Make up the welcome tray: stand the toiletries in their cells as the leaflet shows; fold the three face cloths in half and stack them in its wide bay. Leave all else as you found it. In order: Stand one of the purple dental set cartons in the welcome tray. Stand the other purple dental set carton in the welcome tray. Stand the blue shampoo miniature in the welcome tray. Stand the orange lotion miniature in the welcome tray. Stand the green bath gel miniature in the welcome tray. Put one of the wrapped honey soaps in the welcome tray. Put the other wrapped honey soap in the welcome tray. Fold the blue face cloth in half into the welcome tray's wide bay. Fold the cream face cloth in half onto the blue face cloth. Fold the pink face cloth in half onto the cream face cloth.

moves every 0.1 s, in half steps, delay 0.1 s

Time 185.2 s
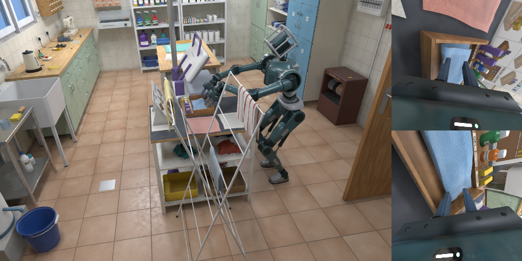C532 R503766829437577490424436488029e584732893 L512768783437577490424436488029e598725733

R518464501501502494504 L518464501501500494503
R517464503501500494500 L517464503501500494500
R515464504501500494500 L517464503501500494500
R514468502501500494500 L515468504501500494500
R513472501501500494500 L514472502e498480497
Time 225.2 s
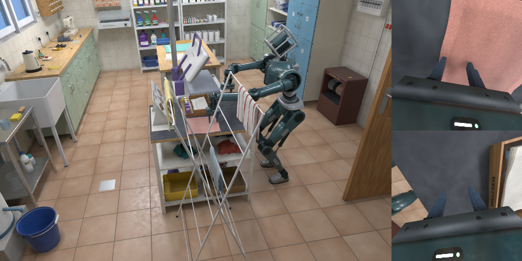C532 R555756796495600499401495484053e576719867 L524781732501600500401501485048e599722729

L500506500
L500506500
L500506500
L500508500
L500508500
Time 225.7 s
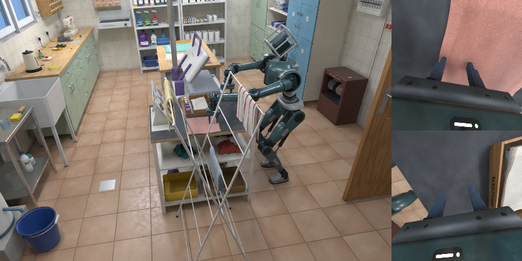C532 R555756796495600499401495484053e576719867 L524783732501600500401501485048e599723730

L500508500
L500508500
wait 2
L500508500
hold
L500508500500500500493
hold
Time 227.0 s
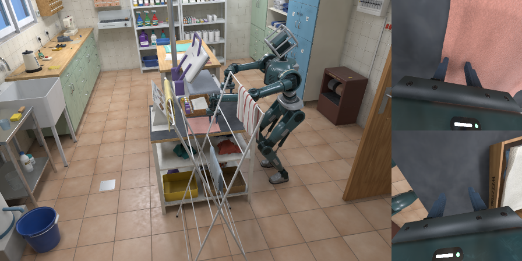C532 R556756796495600499401495484053e576719867 L524784732500600500401500485038e599723730

hold
L500508500500500500495
hold
L499508498500500500494
hold
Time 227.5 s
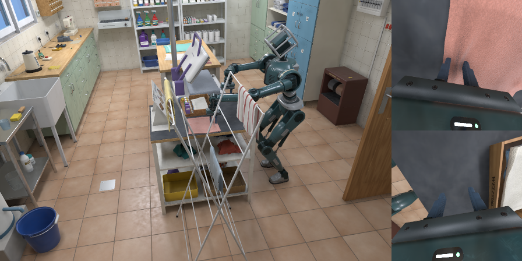C532 R556756796495600499401495484053e576719867 L524784732500600500401500485029e599723730

L500508500500500500494
hold
L502508499500498500494
hold
L502508499502500499495
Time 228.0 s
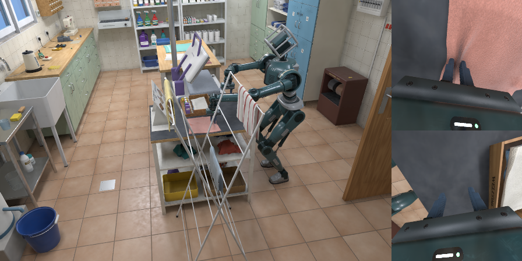C532 R556756796495600499401495484053e576719867 L524784732500600500401500485014e599723730

hold
L502508499500500500497
hold
hold
hold
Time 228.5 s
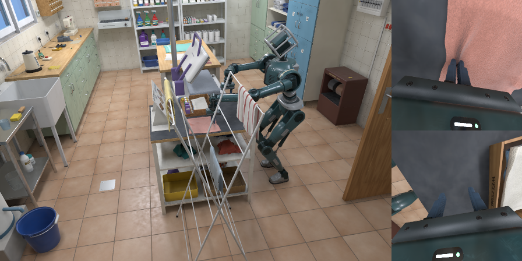C532 R555756796495600499401495484053e576719867 L524784732499600500401499485006e599723730

hold
L504508499500500497490
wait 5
L504510499
hold
hold
L504500499
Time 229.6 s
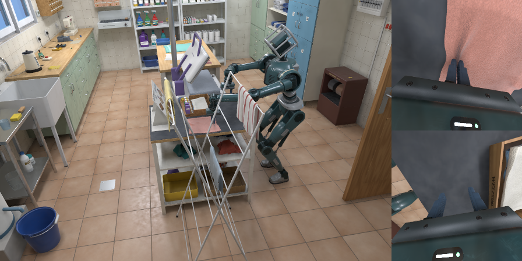C532 R555756796495600499401495484053e576719867 L524784732499600500401499485004e599723730

L510500500
L517496503
L521492502
L528492504
L534496505
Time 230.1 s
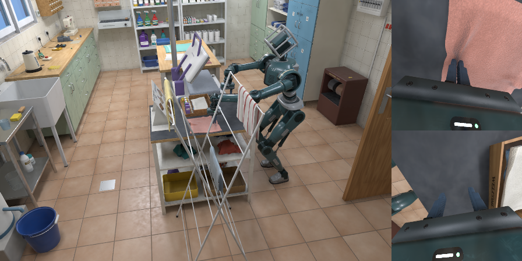C532 R555756796495600499401495484053e576719867 L526783732500600500401500485004e601725725

L538500507499500498500
L538500507
L539502509
L539506509
L538508507
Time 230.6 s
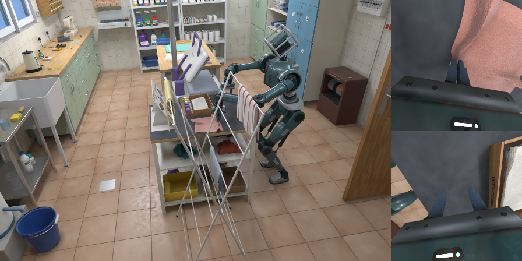C532 R555756796495600499401495484053e576719867 L535781734500600499401500485004e608729714

L538504507
L538502507
L538502507
L538504507
L539504509
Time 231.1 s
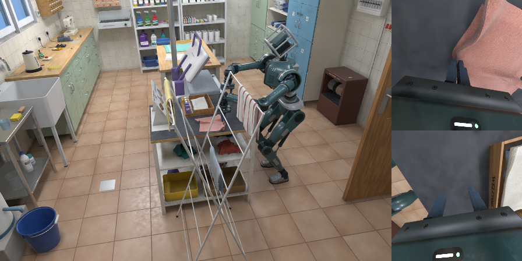C532 R555756796495600499401495484053e576719867 L545782736500600500401500485004e614732707

L539504509
L540504508
L538504507e520502480
L538504507e519500481
L539504509500498497500
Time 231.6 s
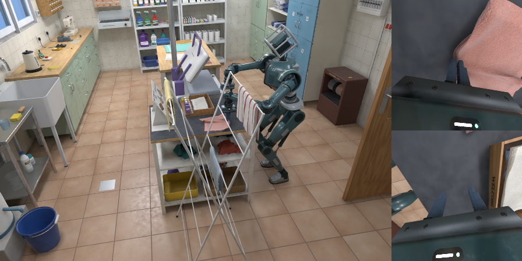C532 R555756796495600499401495484053e576719867 L554782738500600500401500485004e620734701

L540504508
L538504507
L539504509
L539504509
L539504509
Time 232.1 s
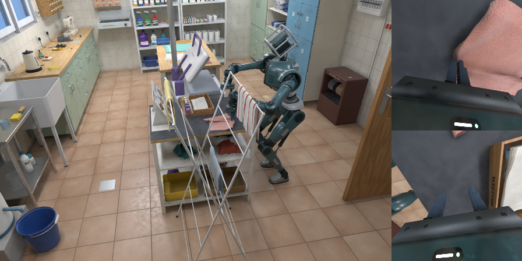C532 R555756796495600499401495484053e576719867 L564782740500600500401500484004e625734697

L538504507
L537506510
L539506509
L539504509
L539504509
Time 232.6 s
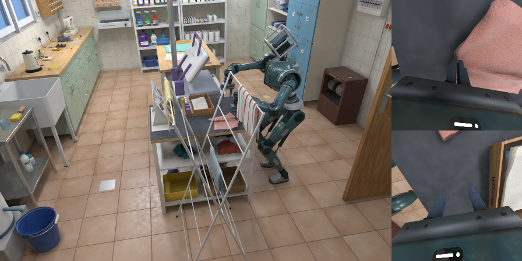C532 R555756796495600499401495484053e576719867 L573782742500600500401500484005e630735693

L539506509
L539506509
L538506507
L535506507
L532504506
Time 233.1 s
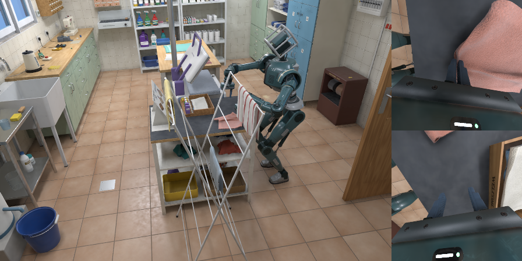C532 R555756796495600499401495484053e576719867 L582782744500600500401499484005e635736691

L525504507
L516506505
L510506503
hold
hold
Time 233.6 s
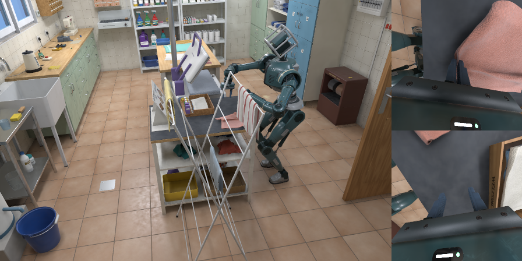C532 R555756796495600499401495484053e576719867 L587782745500600500401500484005e637736689

hold
L503502500
L503496500
L503490500
L500484500
L500478500
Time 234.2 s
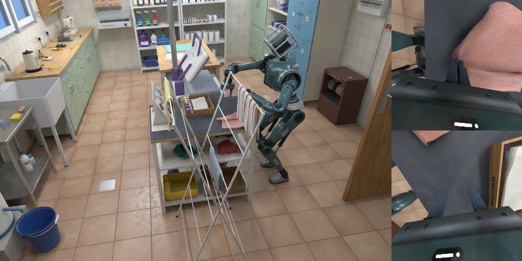C532 R555756796495600499401495484053e576719867 L588781745501600500401501484004e637735689

L500474500
L500474500
L498478501
L498484501
L500488500
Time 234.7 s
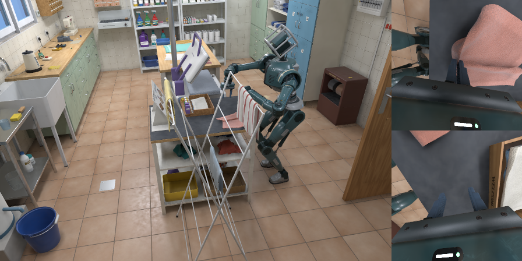C532 R555756796495600499401495484053e576719867 L588775745501600500401501484004e636733689

hold
hold
hold
L500504500
L498508501
L496514501
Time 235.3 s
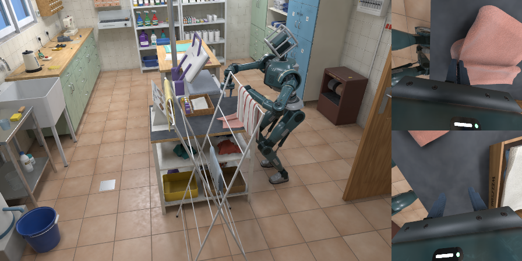C532 R555756796495600499401495484053e576719867 L588774745501600500401501484004e635733689

L493518500
L492520499
L492520499
L494516499
L496510501
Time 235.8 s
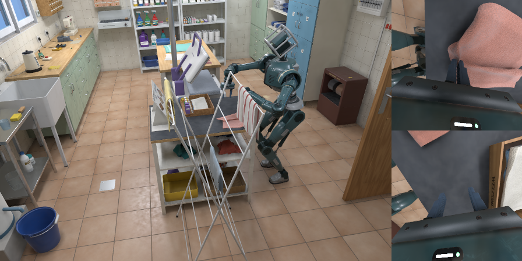C532 R555756796495600499401495484053e576719867 L586778745501600500401501484004e635735690

hold
hold
hold
L500500500500500500536
hold
hold
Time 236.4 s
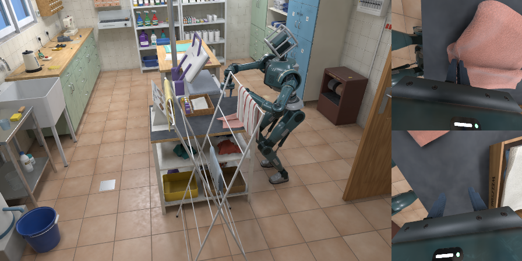C532 R555756796495600499401495484053e576719867 L586779745501600500401501484009e635735690

hold
hold
hold
hold
hold
R501502494500498500500 L502492499
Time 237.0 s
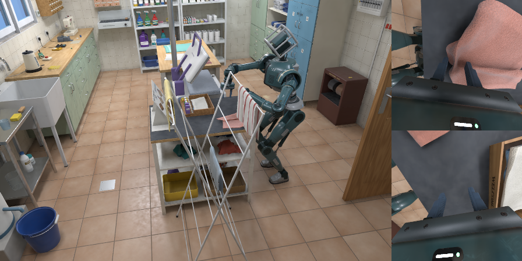C532 R555756796495600499401495484053e576719867 L586779745501600500401501484040e635735690

R503502488499498498497 L502484499
R505504479500496497500 L500474497500500503503
R506506474500494497500 L499466498500500503505
R505508466 L498460494
R508510460500496500500 L496460488
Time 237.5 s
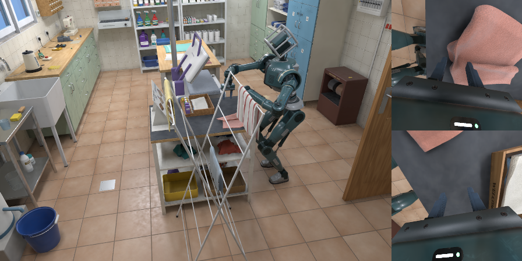C532 R556757791497600499402497481050e576719863 L586773745500600500401500484045e635733689

R507510458500496500500 L492466479500502500500
R507508458500494497500 L486474471500504500500
R508508460 L482484461500506500500
R508510460500496500500 L477492455500506500503
R507510458500496500500 L476494453500506500500e512482489
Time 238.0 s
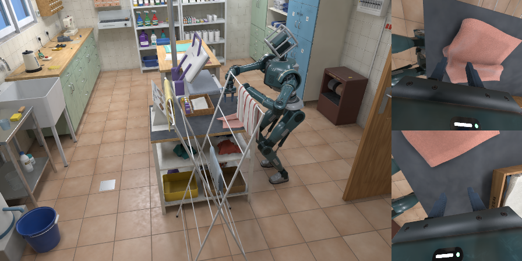C532 R558759780498600500403498477050e577719853 L582766737500600500401500487045e636729688

R507508458499496498500 L476496450500506500500
R507508458499496498500 L477496452500506500500
R506510461502496499500 L477496452500506500500
R506508464502496499500 L479494458
R505506469 L482496466500504500500
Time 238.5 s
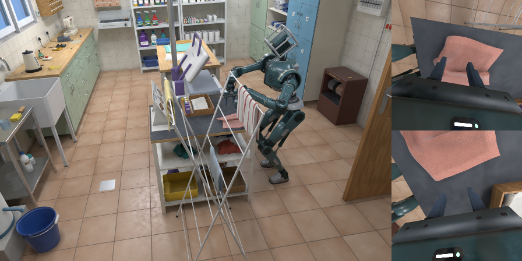C532 R560762769500600500403500474050e580719842 L576765725500600500400500493048e638726685

R504504478 L486498473
R503504483500498500500 L490498480498502501500
L495498489
hold
hold
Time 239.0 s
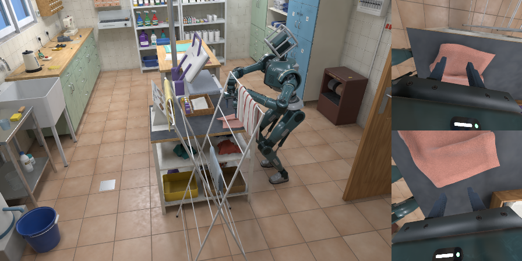C532 R561763765500600500404500472050e582718836 L574765720500600500400500494048e639725685

hold
R499504496500498500500 L499504498500502500500
R500508493500496500500 L498508494
R501512487500492500500 L497516490500504500500
R500516483498490501500 L498520487500504500500
R499522478498488501500 L497524485502506499500
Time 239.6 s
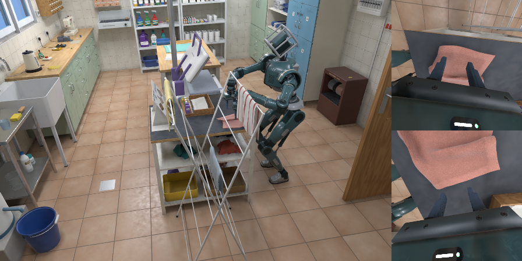C532 R561765763500600500405500468050e583718834 L573767718500600500400500497048e639725685

R499526478500488500500 L497528485502506499500
R500532480499490498500 L496532488500504500500
R501534487 L497532492
R500532493500498500500 L498530497
R499528496 L499526498
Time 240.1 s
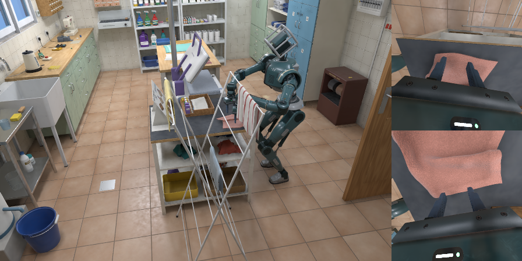C532 R561772758500600499408500461050e586721829 L572774715500600500400500500048e641727685

R500524497 L499520498
R500516500 L499514498
R500508500
L500502500
hold
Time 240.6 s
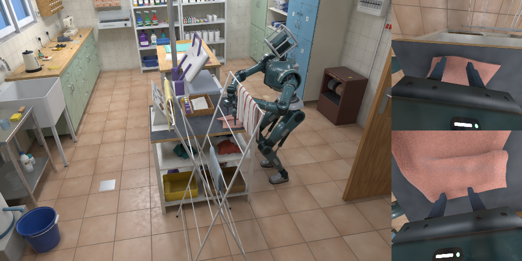C532 R560777758500600499408500461050e587723828 L572778715500600500400500500048e641729685

hold
R500502500 L500502500
R500504500 L500504500
R500506500 L500506500
R500508500 L500506500
R500508500 L500508500
R500506500 L500508500
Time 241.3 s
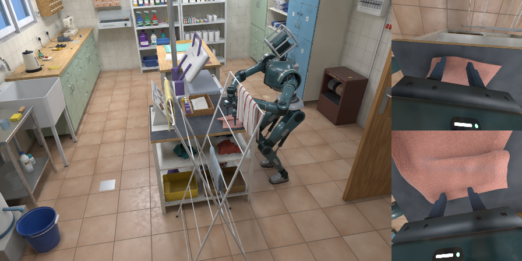C532 R560778758500600500408500461050e587724828 L572779715500600500400500500048e641729685

R500506500 L500506500
R500508500 L500506500
R500508500 L500506500
R500506500 L500508500
R500506500 L500506500
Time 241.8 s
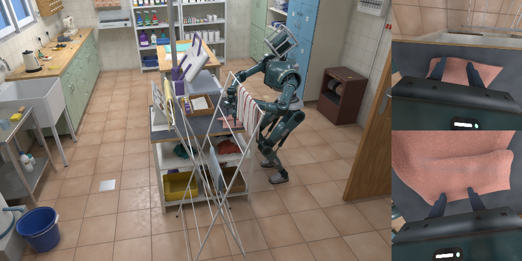C532 R561780758500600500408500461050e587724828 L572781715500600500400500500048e641730685

R500506500 L500506500
R500506500 L500506500
R500508500 L500508500
R500508500 L500508500
L500506500
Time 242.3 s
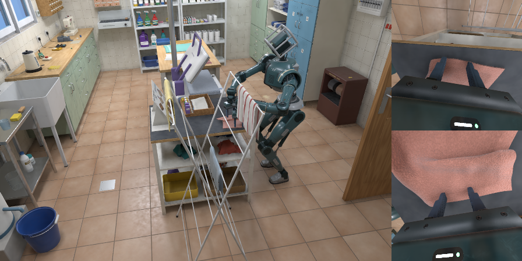C532 R561781758500600500408500461051e587725828 L572783715500600500400500500048e641730685

R498506501 L500506500500500500497
L500508500500500500509
hold
R500508500
hold
hold
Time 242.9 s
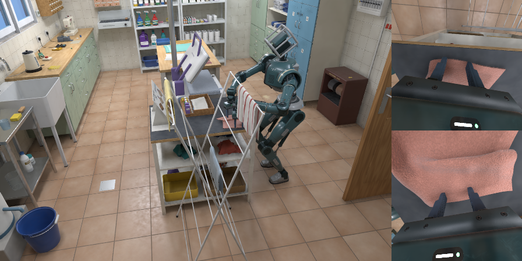C532 R561781758500600499408500461051e587725828 L572784715500600500400500500047e642731685

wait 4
R500498500
R498496501500500500490
R497498502500500500490 L500508500
R496498505 L500506500
R496498508498500501503
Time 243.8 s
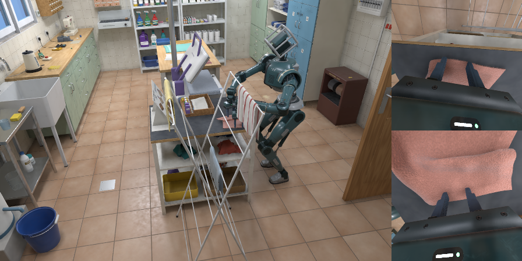C532 R560781758501600500408500461040e587725828 L572784715500600500400500500047e642731685

R494498509
R496500505500500500500
hold
R500500500
hold
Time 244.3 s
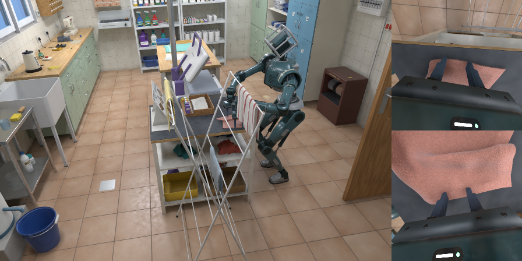C532 R560780760500600499408500461043e586725830 L572784715500600500400500500047e642731685

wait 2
R500502500
R500506500
R500508500
R500508500
R500508500
R499508498
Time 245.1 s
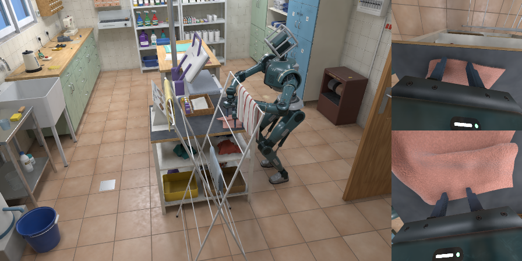C532 R560781760500600499408500461043e586725830 L572784715500600500400500500047e641731685

hold
L500508500
hold
hold
R498508501
hold
hold
R500506500
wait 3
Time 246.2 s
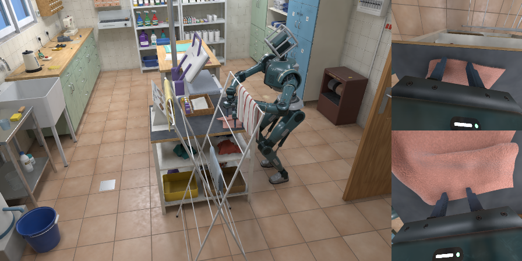C532 R560781760500600499408500461043e586726830 L572784715500600500400500500047e642731685

R498506501502500499500
hold
R500508500502500499500
hold
hold
hold
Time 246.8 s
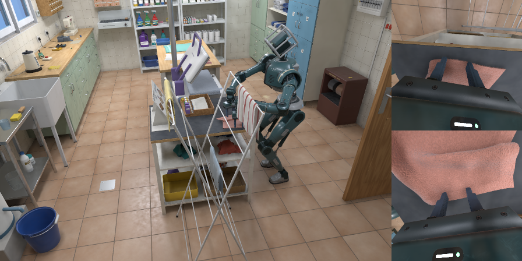C532 R560781760501600500408501461043e587725830 L572784715500600500400500500047e641731685

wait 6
R500506500500500497500 L500508500500500497500
hold
R500508500
L500506500
hold
hold
L500508500
R500506500502500499495 L500508500500500500494
hold
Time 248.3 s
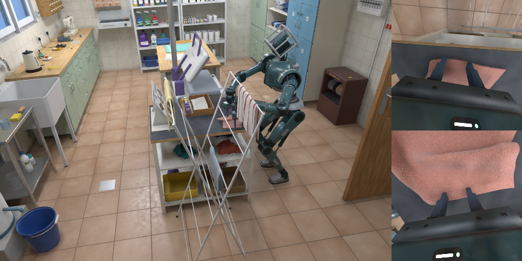C532 R560781760502600500408502461043e587725829 L572784715501600500400501500047e641731686

R500508500
hold
R500508500500498500495 L502506499499500498495
hold
L500508500
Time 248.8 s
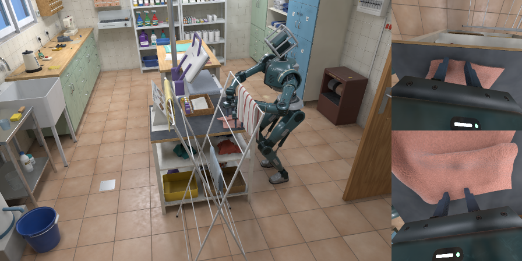C532 R560782760502600500408502461035e587725829 L572784715500600500400500500037e641731685

hold
R501506502502500499495 L500508500502500499495
hold
R503508500
hold
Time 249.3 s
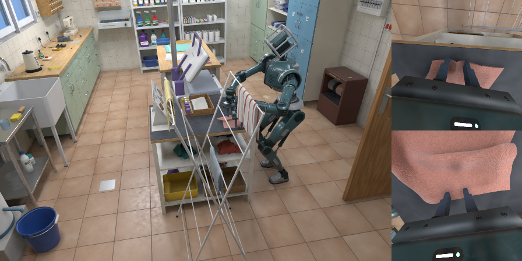C532 R560782760502600500408502461030e587725829 L572784715501600501400501500033e641731686

R500508500500500500495 L502506499499500498494
hold
L502508499
R503506500
R503506500500500497495 L502508499500500500495
R501508502
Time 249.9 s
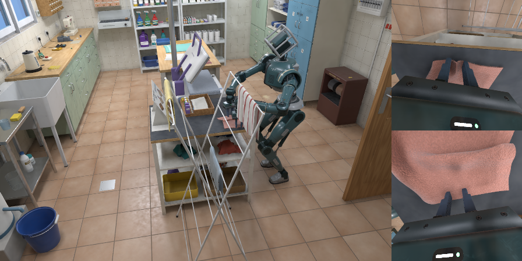C532 R560782760501600500408501461026e587725829 L572784715501600500400501500027e641731686

hold
hold
R500508500502500499494 L502508499500500497494
hold
R503506500
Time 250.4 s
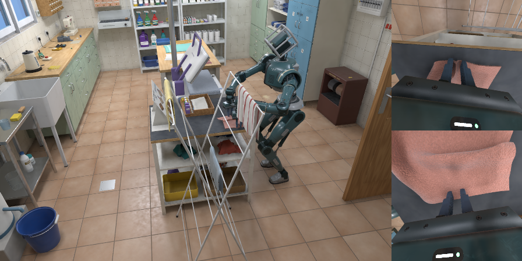C532 R559782760502600500408502461017e587725829 L572784715500600500400500500018e641731685

R503508500
R503508500500500500496 L502508499499500498495
hold
hold
hold
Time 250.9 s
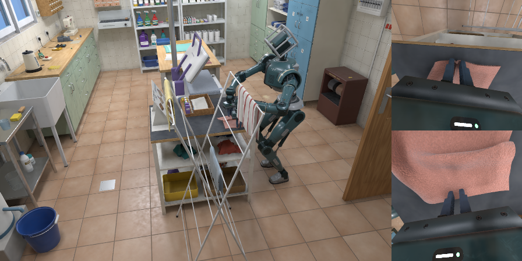C532 R560782760502600500408501461013e587725829 L572784715501600500400501500014e641731686

R503506500502500499495 L502506499500500500495
hold
R500508500 L502508499
hold
R500506500500500497497 L502508499500500497497
